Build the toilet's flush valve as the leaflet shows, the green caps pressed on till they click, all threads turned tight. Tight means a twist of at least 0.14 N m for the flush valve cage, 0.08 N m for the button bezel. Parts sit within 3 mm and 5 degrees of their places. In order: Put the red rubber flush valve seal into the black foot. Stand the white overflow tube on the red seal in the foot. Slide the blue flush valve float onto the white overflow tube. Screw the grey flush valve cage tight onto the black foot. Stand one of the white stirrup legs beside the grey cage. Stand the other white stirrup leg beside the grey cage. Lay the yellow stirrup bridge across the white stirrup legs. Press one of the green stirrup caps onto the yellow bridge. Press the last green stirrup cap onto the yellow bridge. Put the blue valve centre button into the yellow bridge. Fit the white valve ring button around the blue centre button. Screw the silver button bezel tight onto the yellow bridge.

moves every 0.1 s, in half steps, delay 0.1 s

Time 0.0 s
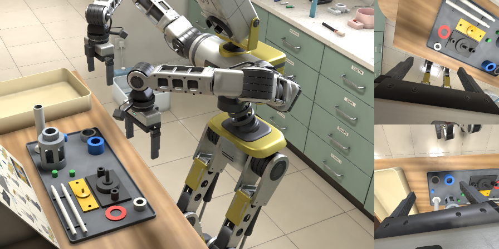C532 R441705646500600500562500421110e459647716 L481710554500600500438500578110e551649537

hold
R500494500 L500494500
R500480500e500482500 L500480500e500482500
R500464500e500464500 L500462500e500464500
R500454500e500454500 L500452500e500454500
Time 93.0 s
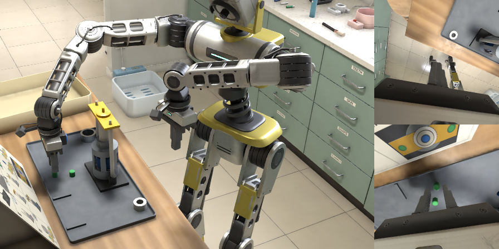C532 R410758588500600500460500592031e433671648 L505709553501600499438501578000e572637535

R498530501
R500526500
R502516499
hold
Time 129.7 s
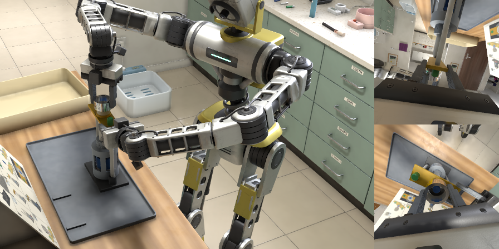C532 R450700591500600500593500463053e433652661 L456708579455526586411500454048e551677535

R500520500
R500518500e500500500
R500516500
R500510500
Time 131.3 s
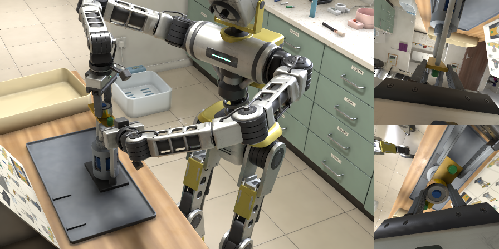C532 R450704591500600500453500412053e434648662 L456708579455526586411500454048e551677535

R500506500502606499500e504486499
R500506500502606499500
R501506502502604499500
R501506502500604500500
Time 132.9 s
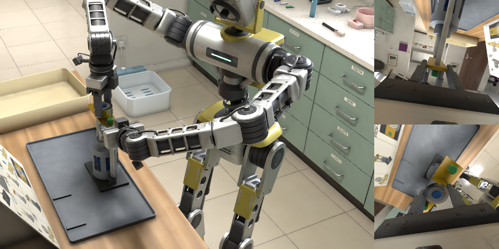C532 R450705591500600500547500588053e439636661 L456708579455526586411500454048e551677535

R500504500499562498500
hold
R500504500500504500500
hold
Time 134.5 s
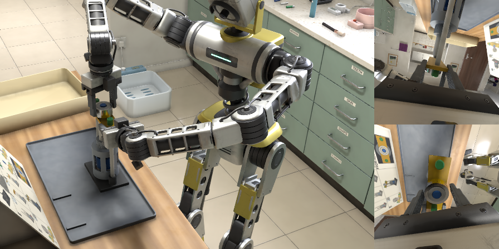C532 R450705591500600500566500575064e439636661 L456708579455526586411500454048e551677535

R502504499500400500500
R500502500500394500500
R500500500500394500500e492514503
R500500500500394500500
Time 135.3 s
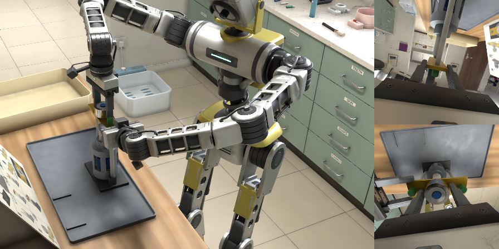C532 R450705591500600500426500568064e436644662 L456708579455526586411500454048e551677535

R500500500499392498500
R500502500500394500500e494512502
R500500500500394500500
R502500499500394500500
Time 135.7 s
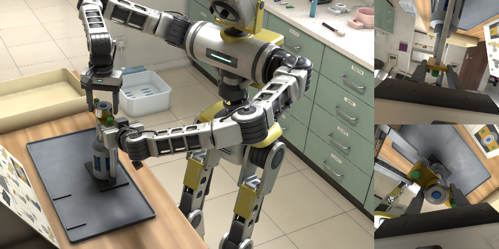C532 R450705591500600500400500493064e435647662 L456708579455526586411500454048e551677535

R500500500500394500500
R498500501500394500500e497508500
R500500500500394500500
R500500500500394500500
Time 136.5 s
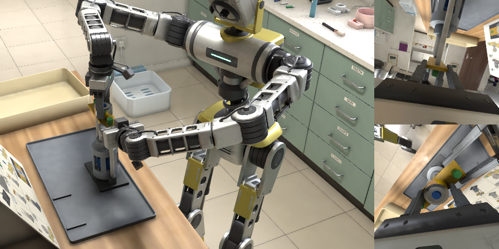C532 R450705591500600500506500400064e433651661 L456708579455526586411500454048e551677535

hold
R500500500500500500481
hold
hold
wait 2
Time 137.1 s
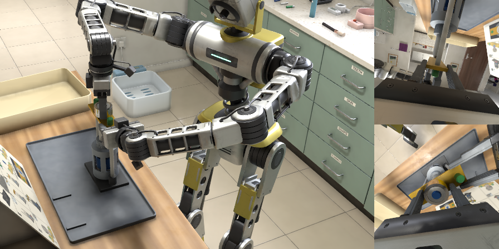C532 R450705591500600500512500401064e433651661 L456708579455526586411500454048e551677535

hold
hold
hold
R500500500500544500500
R500500500500588500500
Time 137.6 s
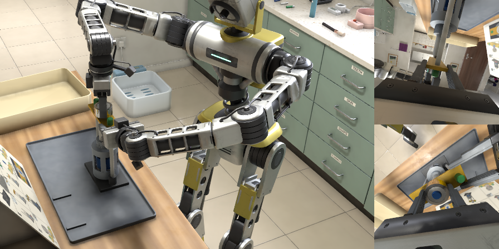C532 R450705591500600500508500400053e433651661 L456708579455526586411500454048e551677535

R500500500500604500500e504486499
R500500500500606500500
R500500500500606500500
R500500500500606500500
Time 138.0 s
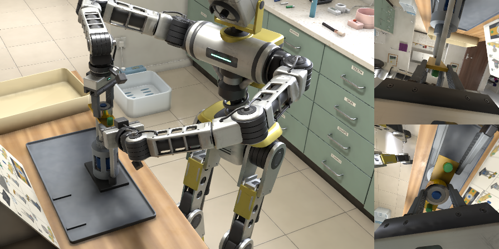C532 R450705591500600500435500424053e434649662 L456708579455526586411500454048e551677535

R500500500500606500500e506484498
R500500500500604500500
R500500500502604499500
R500500500502606499500
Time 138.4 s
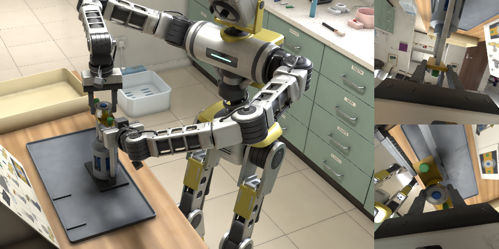C532 R450706591500600500400500493053e435646662 L456708579455526586411500454048e551677535

R500500500500606500500e507482499
R501500502500606500500
R501500502500606500500
R500500500502606499500
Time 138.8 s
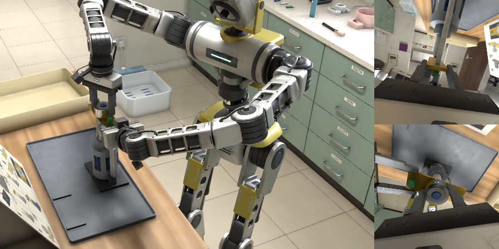C532 R450706591500600500425500567053e436643662 L456708579456526586411500454048e551677535

R502500499502606499500e508482497
R502500499500606500500
R502500499500604500500
R500500500499604498500
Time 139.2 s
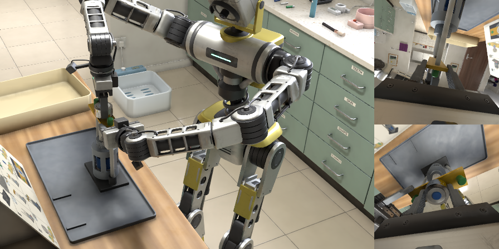C532 R450706591500600500496500600053e437640661 L456708579456526586411500454048e551677535

R500500500499606498500e512480499
R500500500500598500500
R502500499500562500500
hold
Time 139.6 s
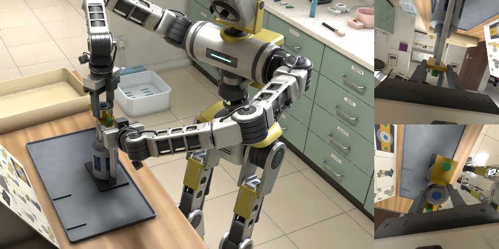C532 R450706591500600500564500577053e439636661 L456708579455526586411500454048e551677535

hold
hold
R500500500499500498511
hold
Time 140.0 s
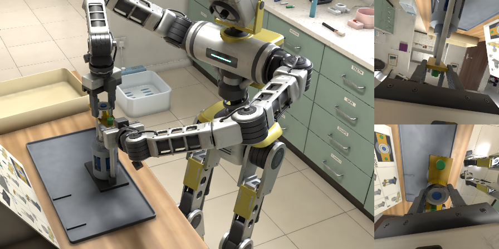C532 R450706591500600500567500574061e439636661 L456708579455526586411500454048e551677535

hold
hold
R500500500500476500500
R500500500501436502500
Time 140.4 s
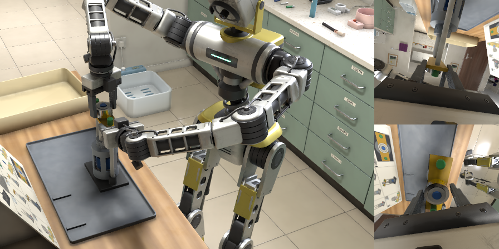C532 R450706591500600500561500579064e439637662 L456708579455526586411500454048e551677535

R500500500501408502500
R500500500500398500500
R500500500500396500500e493512501
R500500500500396500500
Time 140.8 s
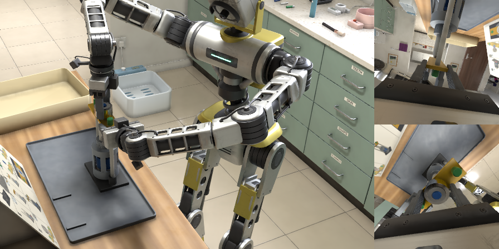C532 R450706591500600500492500600064e437640662 L456708579455526586411500454048e551677535

R500500500500398500500
R500500500500398500500
R500500500500398500500
R500500500500396500500e497510500
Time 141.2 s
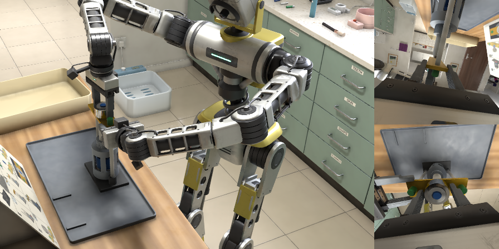C532 R450706591500600500425500566064e435644662 L456708579455526586411500454048e551677535

R500500500500396500500
R500500500500398500500
R500500500500398500500
R500500500500398500500e496508501
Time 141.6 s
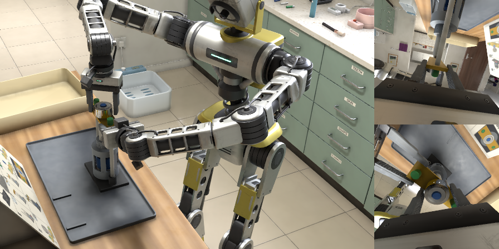C532 R450706591500600500400500494064e435647661 L456708579455526586411500454048e551677535

R500500500500396500500
R500500500500396500500
R500502500500398500500
R500500500500398500500e498508501
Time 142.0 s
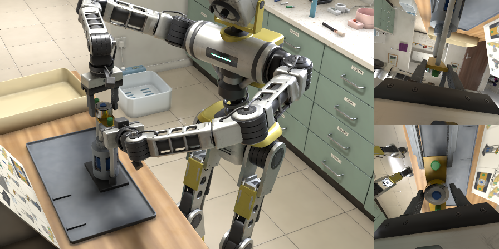C532 R450706591500600500433500426064e434650661 L456708579455526586411500454048e551677535

R500500500500396500500
R500500500500396500500
R500500500500422500500
R500500500500462500500
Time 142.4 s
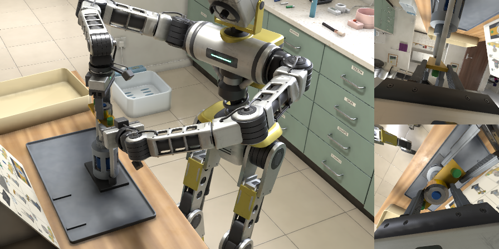C532 R450706591500600500498500400064e433652661 L456708579455526586411500454048e551677535

hold
hold
R500500500500502500481
hold
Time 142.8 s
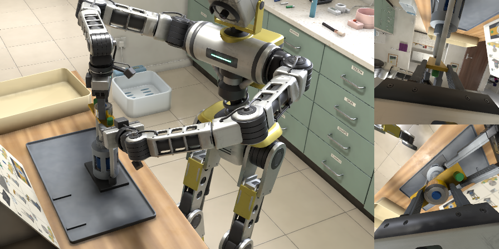C532 R450706591500600500502500400060e433652661 L456708579455526586411500454048e551677535

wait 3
R500500500500500500492
hold
hold
R500500500500544500500e503490500
R500500500500586500500
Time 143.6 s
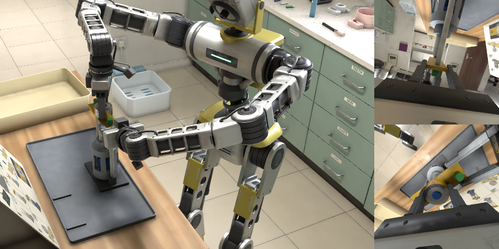C532 R450706591500600500489500401053e433651661 L456708579455526586411500454048e551677535

R500500500500602500500
R500500500500604500500e503488500
R500500500500604500500
R500500500500604500500
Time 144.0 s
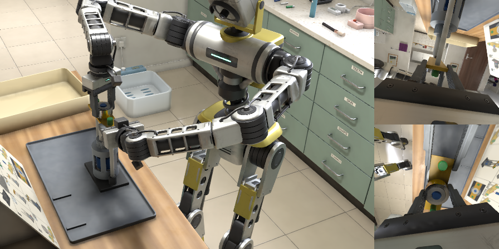C532 R450706591500600500423500437053e434649662 L456708579455526586411500454048e551677535

R500500500500604500500e506486501
R500500500500604500500
R500500500500604500500
R500500500500604500500e504486499
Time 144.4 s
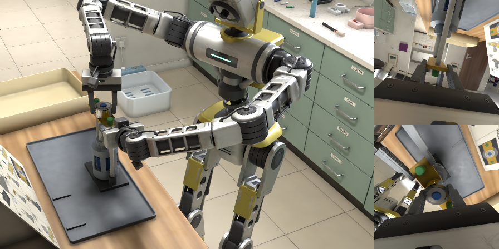C532 R450706591500600500401500510053e435646662 L456708579455526586411500454048e551677535

R500500500500604500500
R501500502502604499500
R500500500502604499500e507484499
R500500500500602500500
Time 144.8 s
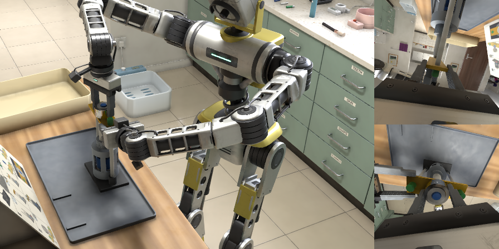C532 R450706591500600500437500578053e436643662 L456708579456526586411500454048e551677535

R502500499500602500500
R502500499500600500500
R500500500500582500500e507484499
R500500500500560500500
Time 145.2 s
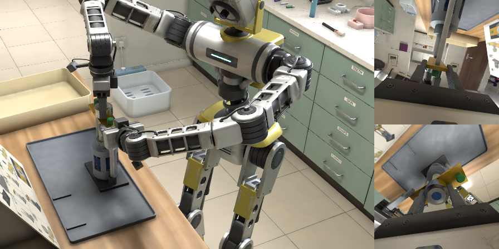C532 R450706591500600500503500600053e437640662 L456708579456526586411500454048e551677535

R500500500500542500500
R500500500500528500500
R500500500500520500500
R500500500500516500500
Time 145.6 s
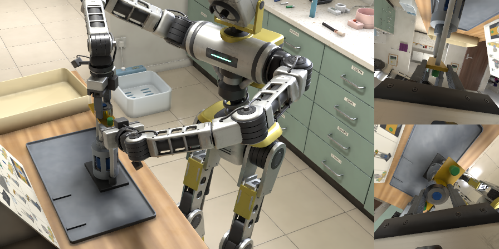C532 R450706591500600500527500596053e438639662 L456708579456526586411500454048e551677535

R500500500500510500500
R500500500500506500500
hold
R500500500500504500500
hold
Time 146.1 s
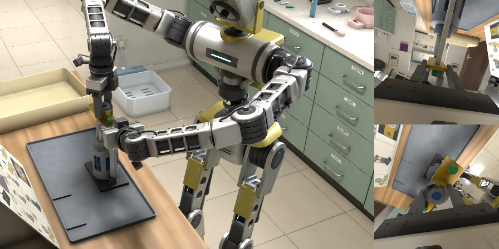C532 R450706592500600500531500595053e438639662 L456708579456526586411500455048e550677536

hold
R499496498
R499494498
hold
R502494499500504500511
hold
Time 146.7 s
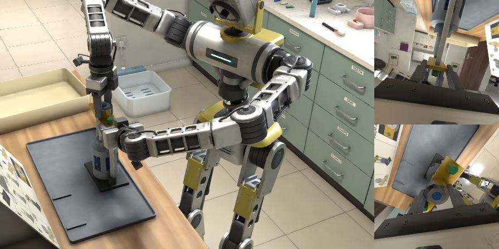C532 R450705592500600500531500595053e438639661 L456708579456525586411500455048e550677536

hold
hold
hold
R500502500
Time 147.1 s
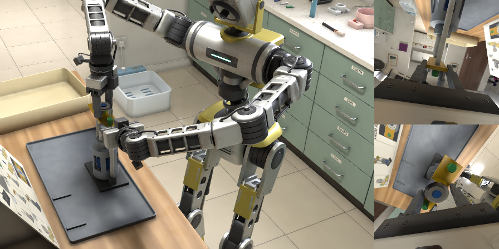C532 R450705591500600500533500595064e438638661 L456708579455526586411500454048e551677535

hold
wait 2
R500482500 L500500500500500500518
R498460501
R493442508
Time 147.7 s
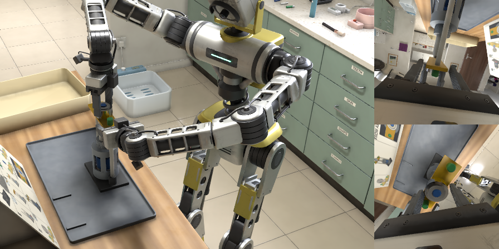C532 R450701591500600500532500595064e439637662 L456708579455526586411500454066e551677535

R486438518 L502498499
R471452538 L506496488
R457472555e497504558 L513492474
R450488565e495514568 L520488461
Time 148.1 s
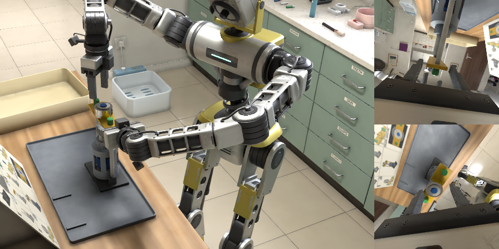C532 R444691599500600500533500595064e439636671 L458708576455526586411500454066e552676534

R448496569e493524569 L526484452
R448500567 L526484449
R453500560 L524486453
R465500546 L520488461
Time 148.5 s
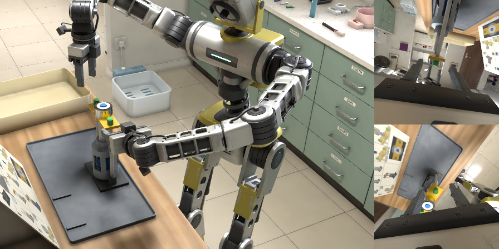C532 R433690613501600500532500595064e438642685 L463704566455526586411500454066e557675532

R476500531 L515492473
R487500516 L507496487
L502498496
R500500500
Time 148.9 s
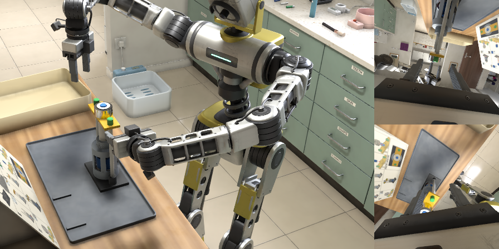C532 R430690618500600500532500595064e438644689 L465703562455526586411500454066e559674531

hold
R500500500
hold
hold
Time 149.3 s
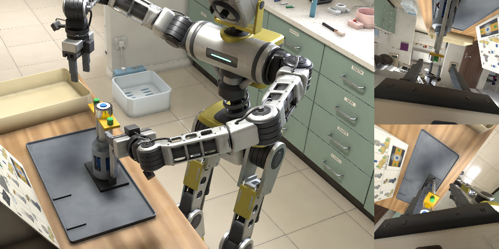C532 R430690618500600500532500595064e438644689 L465703562455526586411500454066e559674531

hold
hold
